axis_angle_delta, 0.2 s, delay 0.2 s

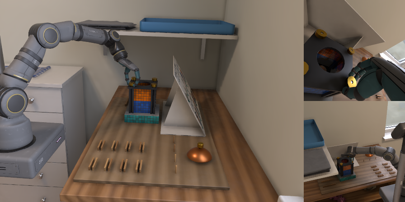R 432 357 995, 0 0 -100, 88 -47 0, 25, tips 15 19 105, 21 57 106, 5 58 106. Base. Camera 601 -832 1344, -6 94 -34, 100 7 3

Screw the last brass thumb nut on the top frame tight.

position: -0.2 0.0 0.0; rotation: 0.00 0.01 1.00 51.9; gripper: 3.3; thumb: -0.2 -0.3 0.0; index: -0.1 0.5 0.0; middle: 0.0 0.3 0.0
base: 0.0 0.0 0.0
